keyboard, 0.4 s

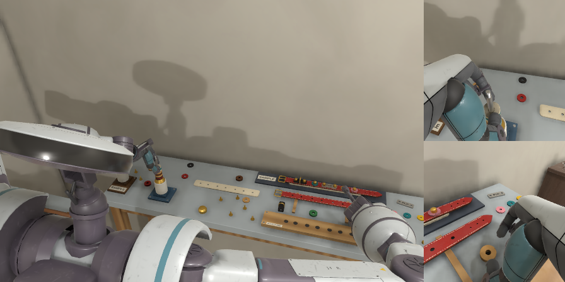R 505 1093 1001, -9 90 42, 98 0 22, 29, tips 24 24 133, 24 92 135, 9 54 92. L -291 960 1230, 42 90 7, 23 -3 -97, 13, tips 24 -34 134, 26 -79 136, 9 -55 79. Camera 1934, -4 57 82, 100 7 0

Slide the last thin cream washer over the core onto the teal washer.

R> a4 f19 w11 x10 thumb 0 4 0 index 0 -7 0 L> a8 r31 w1 thumb -1 5 2 index -1 -5 2
